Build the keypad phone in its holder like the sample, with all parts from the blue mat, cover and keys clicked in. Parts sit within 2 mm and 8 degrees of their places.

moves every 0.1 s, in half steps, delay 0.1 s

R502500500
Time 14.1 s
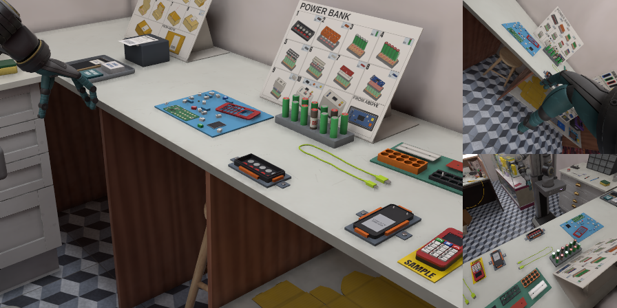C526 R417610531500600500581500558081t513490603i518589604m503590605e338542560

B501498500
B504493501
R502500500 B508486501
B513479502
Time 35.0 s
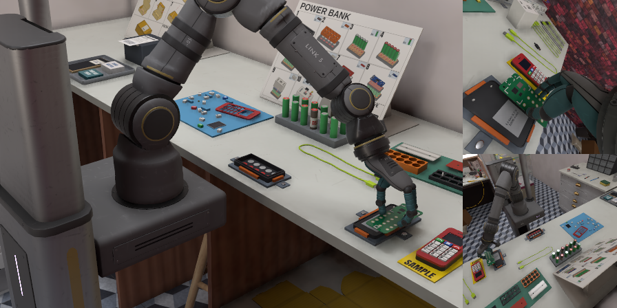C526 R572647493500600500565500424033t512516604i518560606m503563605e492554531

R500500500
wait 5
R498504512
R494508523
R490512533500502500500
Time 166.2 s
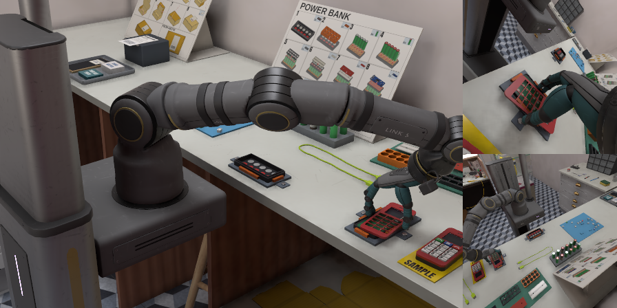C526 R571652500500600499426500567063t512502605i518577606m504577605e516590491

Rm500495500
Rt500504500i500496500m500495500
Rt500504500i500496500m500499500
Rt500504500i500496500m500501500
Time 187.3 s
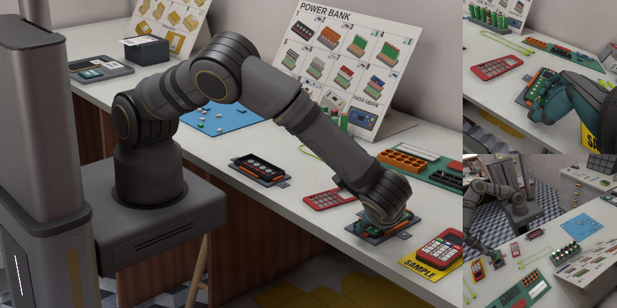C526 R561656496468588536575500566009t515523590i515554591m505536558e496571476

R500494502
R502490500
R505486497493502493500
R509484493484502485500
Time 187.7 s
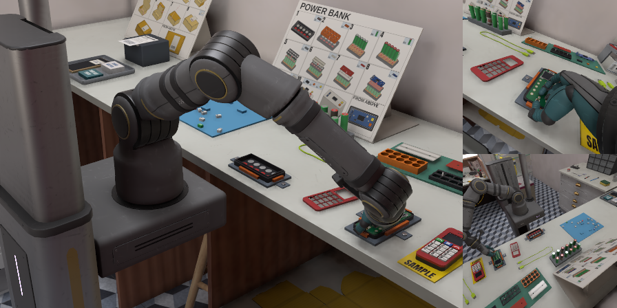C526 R561656496468588536575500566008t515525590i515554591m505536562e496571476

R512484490477500480500m500500501
R516484489473500477500
R516484487471500477500
R515484486473500477500t500500501
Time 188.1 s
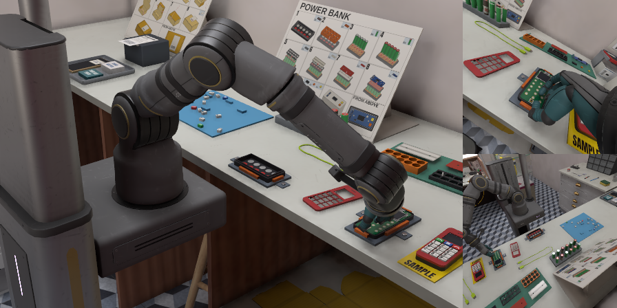C526 R563653494477594526575500566008t515525590i515554591m505536562e493567478

R510488490481500483500
hold
hold
R502498500498500500500
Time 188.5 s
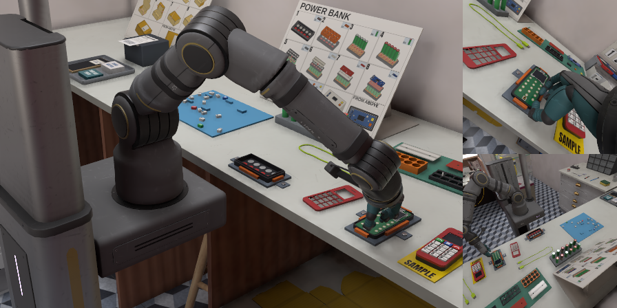C526 R564652492486598516575500566008t515525591i515554591m505536562e491563480

hold
hold
R502500502
hold
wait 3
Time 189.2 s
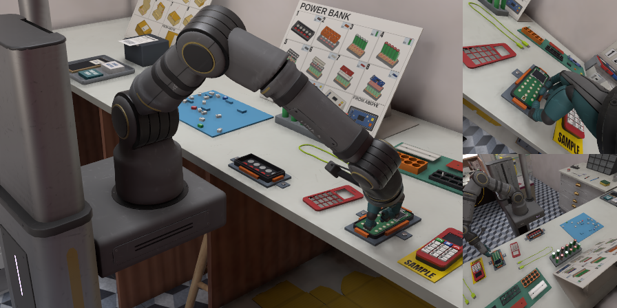C526 R565652492486598516575500566008t515525591i515554591m505536562e491563480

hold
R495502505507500507500
R492506509516502513500
R488508512523502520500
R487510514527502523500
R485510514529502523500
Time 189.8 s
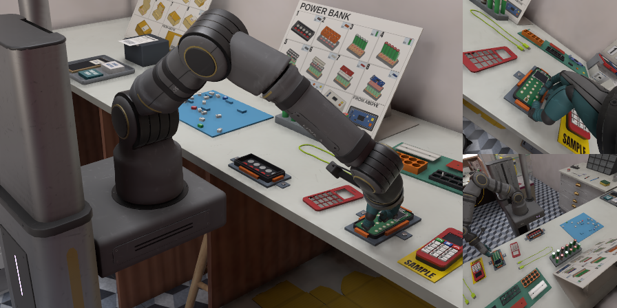C526 R564652493481596522576500565008t515525591i515554591m505536562e492564479

R485510514527502523500
R490512510519502517500
R495512507
R497514504
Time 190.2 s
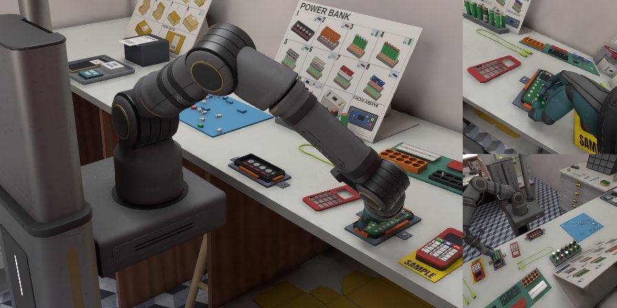C526 R561654495470589535576500564008t515525591i515554591m505536562e494569477

R500512502502500500500
R500510502
hold
hold
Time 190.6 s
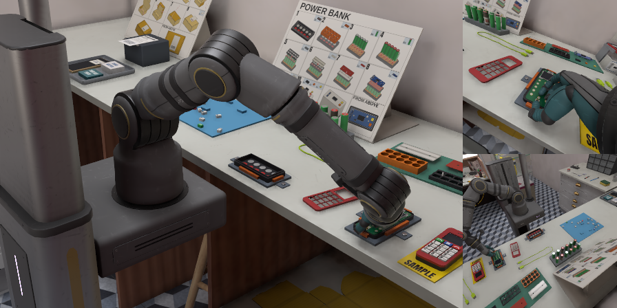C526 R561656496469588537577500564008t515525591i515554591m505536562e495571476

R502502500
Rt500502500i500497500
Rt500504500i501495500
hold
R500500502i500495500
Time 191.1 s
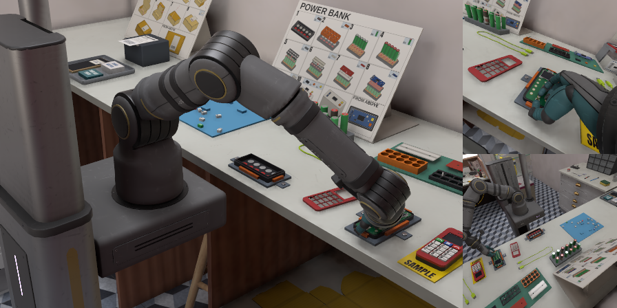C526 R561656496469588537577500564004t515527591i515551592m505536562e496571476

Rt499502500i500495500
Rt499502500i500495500
Rt500503500i501495500
Rt500500499i500499499
Rt500502498i501497497m500500499
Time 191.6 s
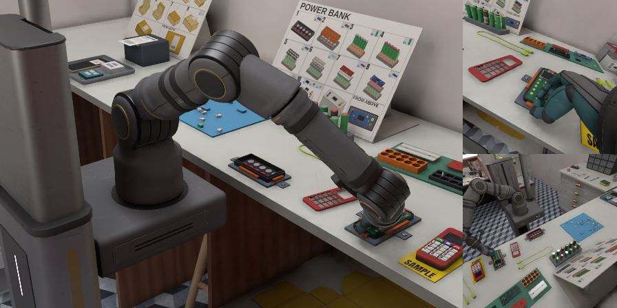C526 R561656496469588537577500564000t515529591i516546593m505536562e495571476

Rt500503498i501496497m500500497
Rt500502499i500498499
Rm500500497
Rm500500498
Rm500500498
hold
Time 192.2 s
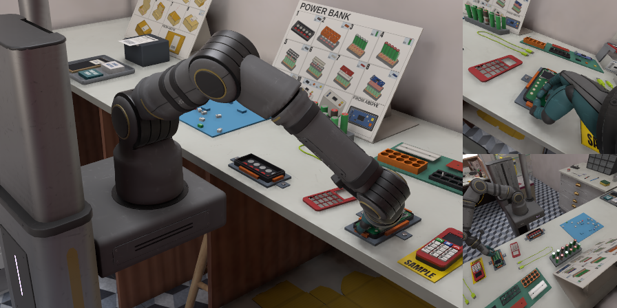C526 R561656496469588537577500564000t515529590i516546592m506536558e495571476

hold
hold
R502500500
hold
hold
R502500502
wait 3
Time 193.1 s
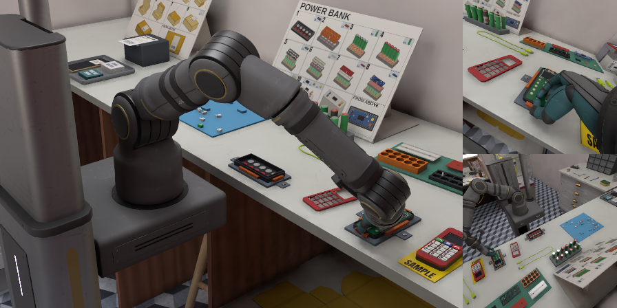C526 R561656496469588537577500564000t515529590i516546592m506536558e496571476

hold
Rt500501499i500499499
Rt500501500i500500501
Rt500499500i500501500
Rt500498500i500502500
Rt500497500i500503499
Rt500496500i499504500
Rt500495500i499506500m500500502
Ri499505500m500500503
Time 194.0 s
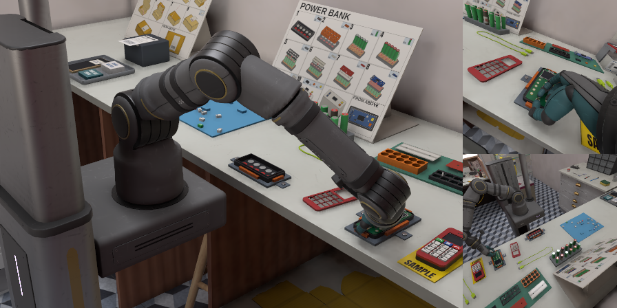C526 R561656496469588537577500564005t515526590i515550592m506536558e496571476

Rm500500502
Rt500501501m500500503
R502496500
R502492500
R504488499494500497500t500501500
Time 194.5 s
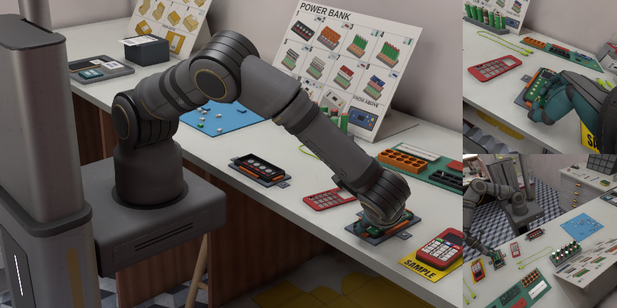C526 R561656496469588537577500564009t515524591i515554592m506536562e496571476

R507486495488500490500
R509484493480500484500
R512484490475500480500
R512484490471500477500
